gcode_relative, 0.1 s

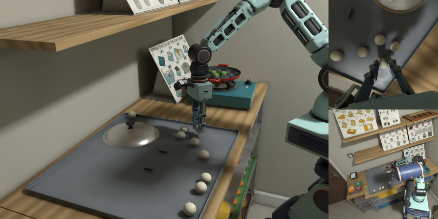R 376 316 52, -1 -1 -100, 96 -27 0, 32. Base. Camera -445 1084 595, 74 -55 -39, -60 -80 -2

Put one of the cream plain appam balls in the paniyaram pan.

G91 G1 X-0.1 Y0.0 Z6.2 A0.0 B0.0 C0.0 S31.7
